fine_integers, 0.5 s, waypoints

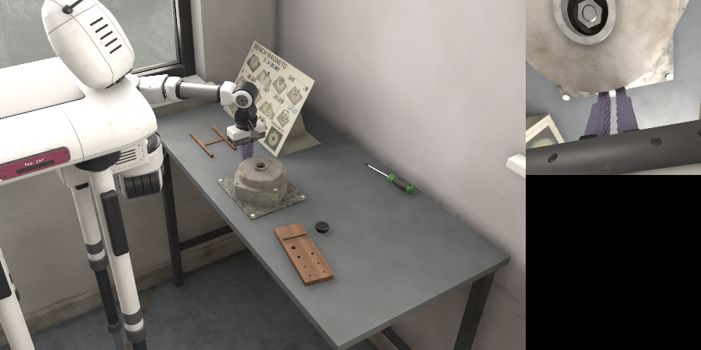R 621 106 73, 0 0 -100, -100 1 0, 9. Base. Camera -118 -1211 1065, 42 70 -57, 85 -52 0
62125,10567,7279,-22106,22271,7,918,0,0,0

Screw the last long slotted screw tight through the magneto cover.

62367,10450,7177,-14750,27717,120,0,-1,-2,0
